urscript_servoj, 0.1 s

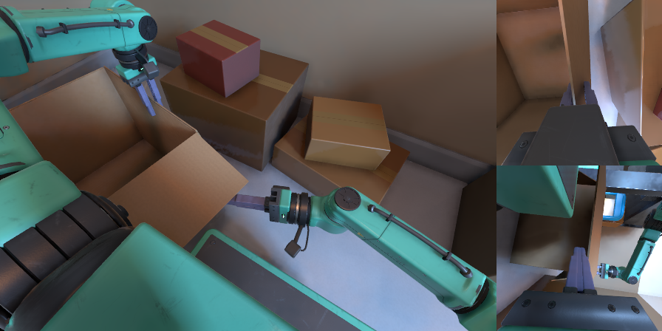R joints 53 27 -83 106 136 -33 8, 278 198 261, -34 94 -10, -4 10 99, 0. L joints -14 110 -1 90 110 -74 81, 398 518 282, 1 0 -100, 99 -15 1, 18. Torso joints 78. Head 32 54. Camera 113 39 700, 49 30 -81, 52 -85 0
servoj([0.9232, 0.4655, -1.4407, 1.8507, 2.3670, -0.5750, 0.1393]) # right
rq_move(255) # right
servoj([-0.2438, 1.9266, -0.0221, 1.5756, 1.9244, -1.2934, 1.4131]) # left
rq_move(197) # left
set_torso([0.078])
set_head([0.5509, 0.9499])

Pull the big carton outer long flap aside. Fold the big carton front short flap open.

servoj([0.9129, 0.5160, -1.4343, 1.8943, 2.3711, -0.5823, 0.1323]) # right
servoj([-0.2363, 1.9383, -0.0233, 1.6267, 1.9211, -1.2948, 1.4449]) # left
rq_move(255) # left
